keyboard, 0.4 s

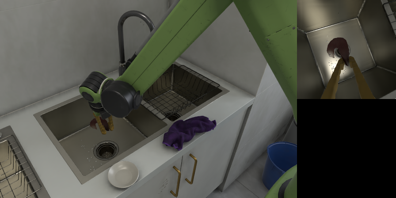R -159 688 686, 2 97 26, 85 -15 51, 15. Camera 865, 0 62 79, 100 -1 0

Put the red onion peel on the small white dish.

> d31 r57 s65 q6 x15
